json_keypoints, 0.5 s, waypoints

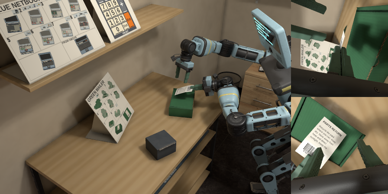R 680 -112 175, 15 14 -98, 65 -76 -1, 69. L 611 -62 141, 94 -19 -28, -28 5 -96, 0. Base. Camera 721 1454 1075, 10 -83 -55, -99 -10 -2
{"right": {"points": [661.6, -128.5, 292.6, 650.7, -77.8, 175.5, 708.7, -145.9, 174.8]}, "left": {"points": [498.0, -38.9, 174.5, 608.1, -61.0, 131.3, 613.7, -62.0, 150.5]}, "base": [0.0, 0.0, 0.000]}

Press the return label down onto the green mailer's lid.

{"right": {"points": [661.2, -128.4, 292.9, 651.4, -77.8, 175.7, 709.4, -145.9, 175.6]}, "left": {"points": [503.8, -59.3, 156.4, 617.5, -70.6, 118.3, 622.2, -71.2, 137.8]}, "base": [0.0, 0.1, 0.000]}
